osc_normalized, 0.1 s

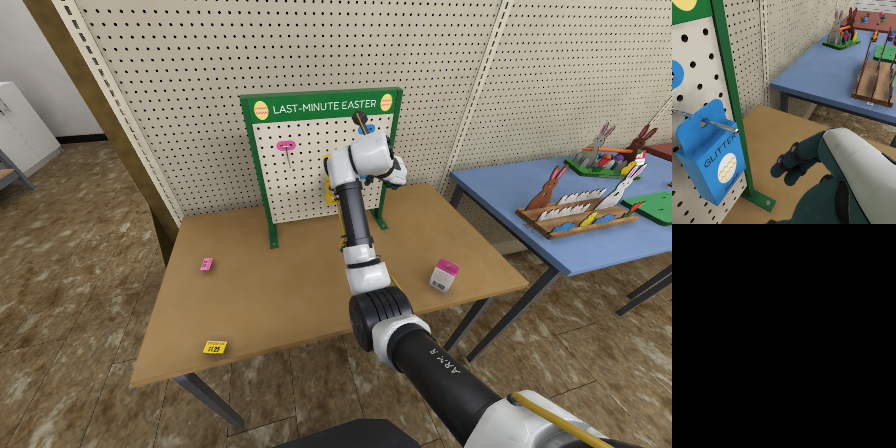R 655 -296 1070, 56 8 -82, 16 -99 1, 44, tips 15 17 127, 26 76 129, 7 77 128, -10 41 63, -21 39 57. Base. Head -15 38. Camera 102 -24 1432, 72 -20 -66, -25 -97 1

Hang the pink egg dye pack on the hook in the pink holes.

[-0.035, -0.035, -0.026, -0.006, 0.003, 0.090, -0.78, 0.000, 0.000, 0.000, -0.013, 0.032, -0.005, -0.007, 0.026, -0.008, 0.000, 0.000, 0.000, 0.000, 0.000, 0.000, 0.000, 0.000, 0.000, 0.000, 0.000]
